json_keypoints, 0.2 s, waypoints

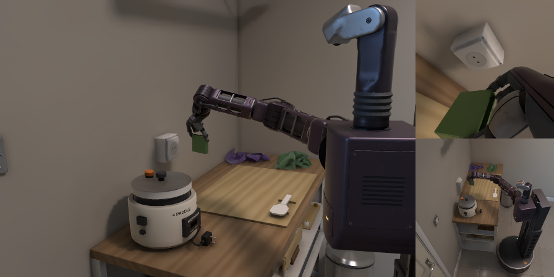R 507 -600 288, -23 -31 -92, 81 -58 -1, 46, tips 12 -1 105, 12 78 105, 5 37 53, -9 35 47, -18 35 43. Base. Camera 227 693 588, 18 -96 -22, -98 -18 -3
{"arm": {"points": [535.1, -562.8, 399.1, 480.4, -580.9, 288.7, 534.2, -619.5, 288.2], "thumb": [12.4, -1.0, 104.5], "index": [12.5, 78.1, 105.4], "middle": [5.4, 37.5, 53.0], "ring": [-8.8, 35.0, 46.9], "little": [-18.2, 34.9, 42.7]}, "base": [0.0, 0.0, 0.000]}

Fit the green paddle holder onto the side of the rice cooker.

{"arm": {"points": [547.0, -551.7, 431.2, 500.2, -577.6, 320.9, 543.4, -604.2, 320.4], "thumb": [13.5, 20.0, 104.6], "index": [13.8, 58.9, 106.0], "middle": [5.5, 37.5, 52.9], "ring": [-8.9, 35.3, 46.7], "little": [-17.7, 34.1, 43.3]}, "base": [-0.1, 0.0, 0.000]}
